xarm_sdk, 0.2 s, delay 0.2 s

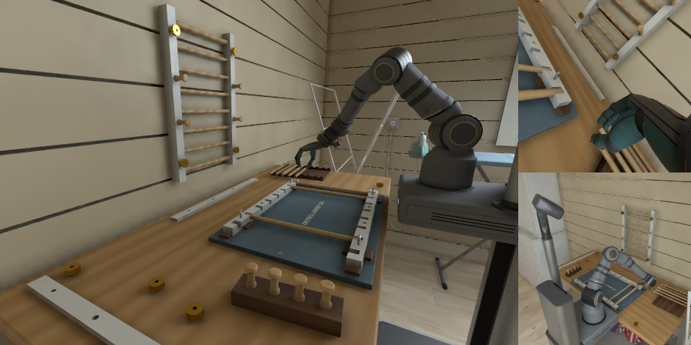R 535 -94 76, 18 8 -98, 92 34 20, 18, tips 12 24 104, 18 55 105, 4 55 105. Base. Camera 211 922 309, 45 -86 -24, -88 -47 0
arm.set_servo_cartesian([534.8, -94.1, 75.7, 168.5, -0.6, 110.6])
arm.set_gripper_position(187)
arm.move_thumb(12.3, 24.5, 104.5)
arm.move_index(17.7, 54.9, 105.3)
arm.move_middle(3.9, 54.6, 104.8)
base.move(0.0, 0.0, 0.0)

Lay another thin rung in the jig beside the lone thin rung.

arm.set_servo_cartesian([569.4, -212.0, 67.7, 165.4, -0.2, 94.5])
arm.move_thumb(12.4, 24.2, 104.5)
arm.move_index(17.7, 55.1, 105.3)
arm.move_middle(3.9, 54.7, 104.8)
base.move(0.0, -0.1, 0.0)
